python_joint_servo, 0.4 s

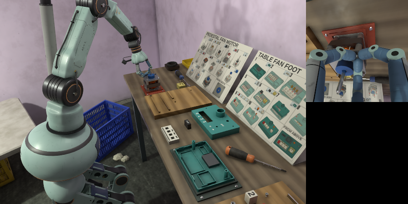R joints -45 25 99 -26 51 13, 377 312 82, 15 -16 -98, 67 74 -2, 6, tips 0 -11 134, 12 4 133, -6 6 133. Torso joints 190. Base. Camera 107 -934 633, 20 84 -50, 95 -29 -9
arm.servo_j([-0.784, 0.436, 1.733, -0.458, 0.898, 0.234])
arm.gripper.move(0.006)
arm.move_thumb(0.000, -0.011, 0.134)
arm.move_index(0.012, 0.004, 0.133)
arm.move_middle(-0.006, 0.006, 0.133)
torso.move(0.190)
base.move(0.000, 0.000, 0.000)

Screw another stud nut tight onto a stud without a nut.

arm.servo_j([-0.785, 0.435, 1.735, -0.460, 0.896, 0.323])
arm.gripper.move(0.005)
arm.move_thumb(0.000, 0.006, 0.120)
arm.move_index(-0.012, -0.004, 0.114)
arm.move_middle(0.013, -0.007, 0.112)
